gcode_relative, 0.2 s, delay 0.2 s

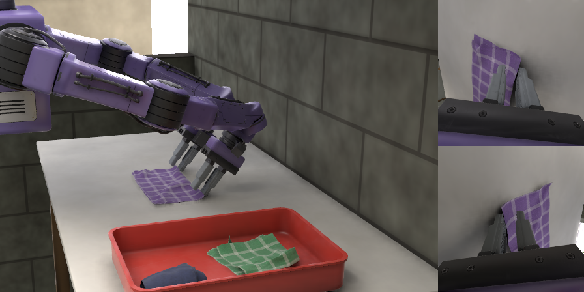R 480 -95 24, -61 0 -80, -80 0 61, 20. L 481 112 24, -60 0 -80, 80 0 -60, 20. Base. Camera 26 -1511 550, 32 91 -27, 94 -33 1

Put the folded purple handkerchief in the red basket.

T1 G91 G1 X-8.2 Y0.5 Z24.8 A0.1 B-8.7 C0.0 S20.0
T2 G91 G1 X-8.8 Y0.5 Z24.7 A0.1 B-8.7 C0.0 S20.1
